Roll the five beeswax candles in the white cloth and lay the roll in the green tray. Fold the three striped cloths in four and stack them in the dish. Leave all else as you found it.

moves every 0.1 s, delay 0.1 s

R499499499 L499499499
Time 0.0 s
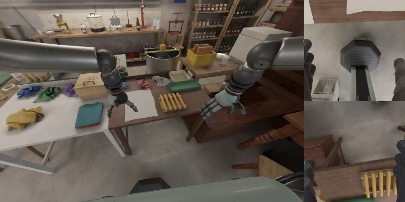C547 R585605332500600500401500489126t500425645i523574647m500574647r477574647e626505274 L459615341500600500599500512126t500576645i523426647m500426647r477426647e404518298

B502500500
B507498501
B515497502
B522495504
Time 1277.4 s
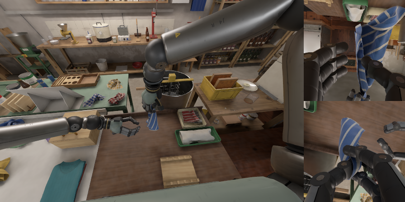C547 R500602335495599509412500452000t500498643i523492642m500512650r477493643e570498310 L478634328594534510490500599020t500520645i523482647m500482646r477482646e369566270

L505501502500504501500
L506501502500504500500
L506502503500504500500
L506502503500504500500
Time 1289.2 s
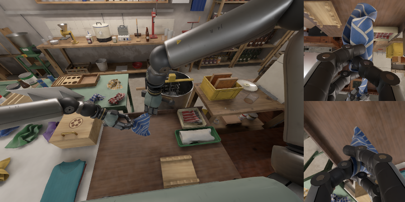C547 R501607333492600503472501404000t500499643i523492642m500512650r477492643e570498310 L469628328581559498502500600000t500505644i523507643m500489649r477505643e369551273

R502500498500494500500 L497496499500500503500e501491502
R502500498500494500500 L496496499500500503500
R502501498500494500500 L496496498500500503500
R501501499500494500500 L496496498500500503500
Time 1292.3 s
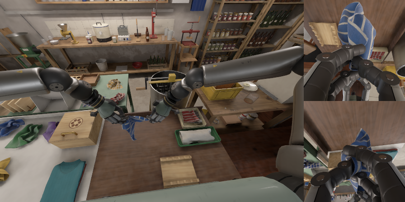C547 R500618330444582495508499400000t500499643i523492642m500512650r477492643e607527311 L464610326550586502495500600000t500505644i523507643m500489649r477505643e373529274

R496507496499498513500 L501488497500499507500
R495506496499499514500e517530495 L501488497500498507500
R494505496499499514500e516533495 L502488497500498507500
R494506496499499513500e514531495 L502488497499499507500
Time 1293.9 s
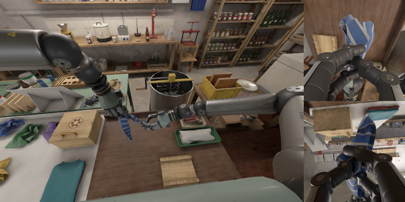C547 R491625326408537488512499401000t500499642i523492642m500512650r477492643e618558306 L466595324524597503488500599000t500505644i523507643m500489649r477505643e387511280

hold
hold
hold
hold
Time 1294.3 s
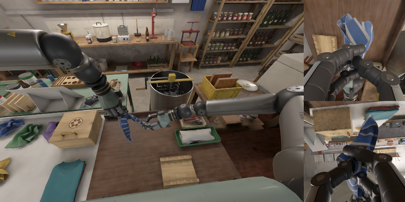C547 R491625326408537488512499401000t500499642i523492642m500512650r477492643e618558306 L465595324524597502488500599000t500505644i523507643m500489649r477505643e387511280

R498499499 L499500498
hold
hold
hold
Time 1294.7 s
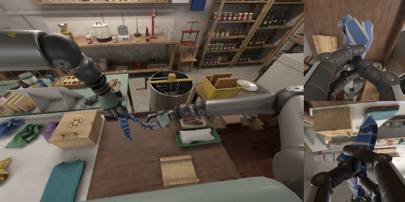C547 R490625327408537488512499401000t500499642i523492642m500512650r477492643e618558306 L465595323524597502488500599000t500505644i523507643m500489649r477505643e387511280

hold
hold
hold
hold
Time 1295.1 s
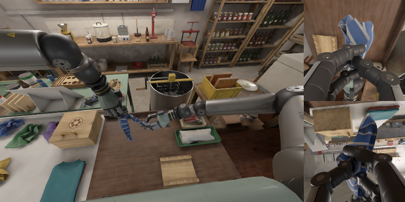C547 R490625326408537488512499401000t500499642i523492642m500512650r477492643e618558306 L465595323524597502488500599000t500505644i523507643m500489649r477505643e387511280

hold
Rt500511494m500481492
Rt500505497i500505502m500486494r500506502
Rt500493501i500515504m500496496r500515504
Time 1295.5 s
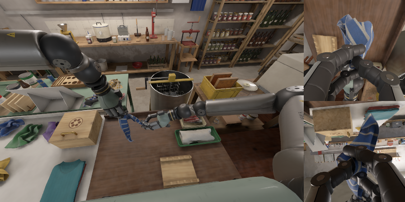C547 R490625326408537488512499401000t500499642i523493642m500512650r477493643e618558306 L465595323524597502488500599000t500505644i523507643m500489649r477505643e387511280

Rt500485502i500515503m500503496r500518503
Rt500483503i500515502r500517502
Rt500484502i500513501m500503497r500517501
Rt500492501i500509501m500502499r500509501
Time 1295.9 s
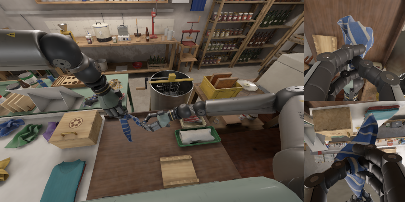C547 R490625326408537488512499401012t500485645i523510646m500514646r477511646e618558306 L465595323524597502488500599000t500505644i523507643m500489650r477505643e387511280

Rt500498500m500501500r500504501
Rt500499500i500504501m500502501r500502501
R501499499t500497500i500505501m500504501r500504501
R503498499t500498500i500503500m500503500r500503500
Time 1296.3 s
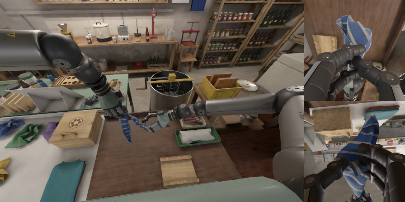C547 R490625327408537488512499401017t500482645i523516647m500516647r477516647e618558306 L465595323524597502488500599000t500505644i523507643m500489650r477505643e387511280

R505497499t500495500i500505500m500505500r500505500
R507496499i500504500m500504500r500505500
Ri500504500r500505500
R501499499t500498500r500503500
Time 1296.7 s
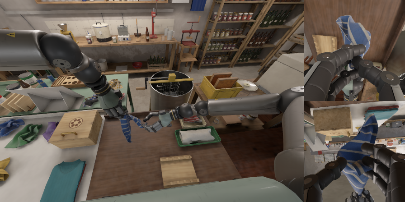C547 R493624327408537488512499401026t500478645i523521647m500521647r477521647e620557305 L465595323524597502488500599000t500505644i523507643m500489650r477505643e387511280

Rr500501500 L499499499
hold
hold
hold
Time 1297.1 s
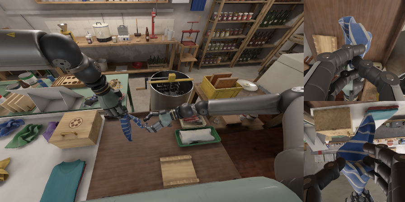C547 R493624327408537488512499401028t500477645i523522647m500522647r477522647e620557305 L465595323524597502488500599000t500505644i523507643m500489650r477505643e387511280

hold
hold
hold
R502500499
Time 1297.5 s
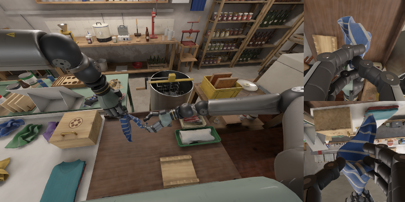C547 R493624327408537488512499401028t500477645i523522647m500522647r477522647e619557305 L465595323524597502488500599000t500505644i523507643m500489650r477505643e387511280

R504501499
R506502499500500501500
R508503499500500502500
R509504499501500502500
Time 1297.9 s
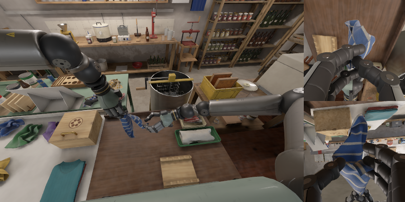C547 R495625327407536488512499401028t500477645i523522647m500522647r477522647e621558303 L465595323524597502488500599000t500505644i523507643m500489650r477505643e387511280

R510504499501500502500
R510506499500500503500
R510507500500500503500t500501500i500499500m500499500r500499500
R508508499500500503500
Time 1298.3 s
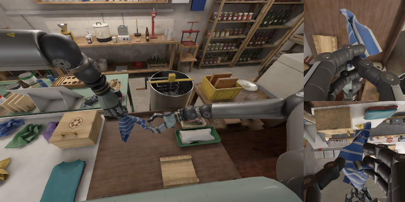C547 R500628327406532488512500401028t500477645i523522647m500522647r477522647e623560301 L465595323524597502488500599000t500505644i523507643m500489650r477505643e387511280

R507509498500500503500r500498500
R506510498500501503500r500499500
R505510498500500503500
R504510498500500503500
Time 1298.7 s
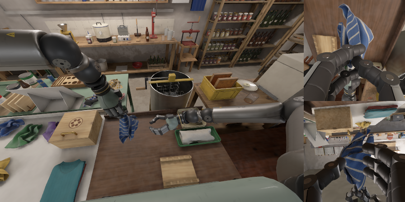C547 R502632327405528489512501401026t500477645i523521647m500521647r477521646e624564299 L465595324524597502488500599000t500505644i523507643m500489650r477505643e387511280

R503511497499500503500
R502511497499500503500e495509503
R501511497500500503500e494508504
R501511498500500503500
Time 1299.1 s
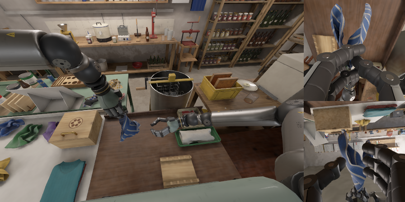C547 R503637326403523488512500401026t500477645i523521647m500521647r477521646e622568300 L465596324524597503488500599000t500505644i523507643m500489650r477505643e387511280

R502512497500500503500
R502510498500500503500
R502508498500500502500
R501506498
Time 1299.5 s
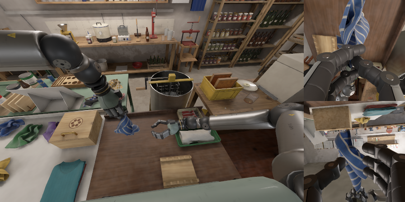C547 R504642326403519488512500401026t500478645i523521647m500521647r477521646e621572300 L465596323524597502488500599000t500505644i523507643m500489650r477505643e387511280

R500504498500500501500
hold
hold
hold
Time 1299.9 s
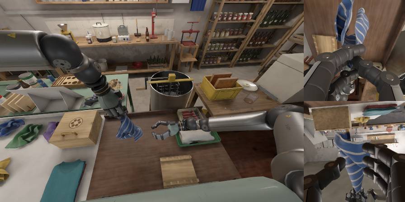C547 R505644326402518488512500401026t500478645i523521647m500521647r477521646e621573300 L465596323524597502488500599000t500505644i523507643m500489650r477505643e387511280

hold
hold
hold
hold
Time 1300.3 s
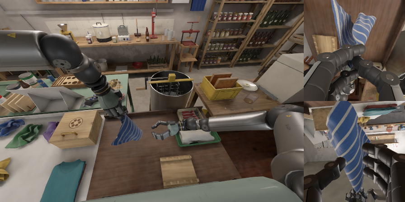C547 R505644326402518488512500401026t500478645i523521647m500521647r477521646e621573300 L465596324524597502488500599000t500505644i523507643m500489650r477505643e387511280

hold
hold
hold
hold
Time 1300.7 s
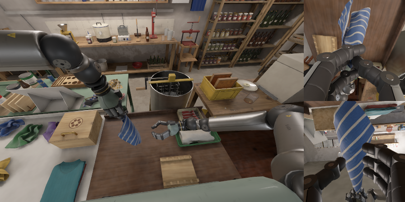C547 R505644326402518488512500401026t500478645i523521647m500521647r477521646e621573300 L465596324524597502488500599000t500505644i523507643m500489650r477505643e387511280

hold
hold
hold
hold
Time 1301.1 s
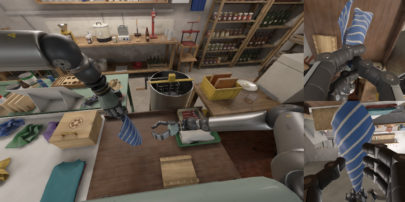C547 R505644326402518488512500401026t500478645i523521647m500521647r477521646e621573300 L465596323524597502488500599000t500505644i523507643m500489650r477505643e387511280

hold
hold
hold
hold
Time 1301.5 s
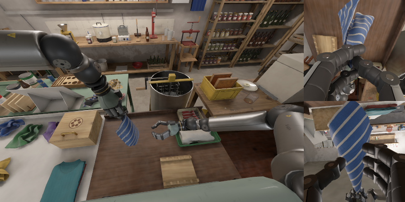C547 R505644326402518488512500401026t500478645i523521647m500521647r477521646e621573300 L465596323524597502488500599000t500505644i523507643m500489650r477505643e387511280

hold
hold
hold
hold
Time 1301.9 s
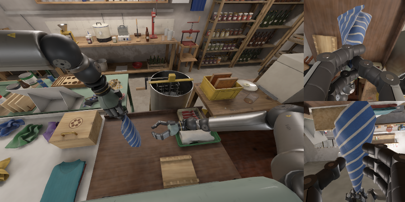C547 R505644326402518488512500401026t500478645i523521647m500521647r477521646e621573300 L465596323524597502488500599000t500505644i523507643m500489650r477505643e387511280

hold
hold
hold
hold
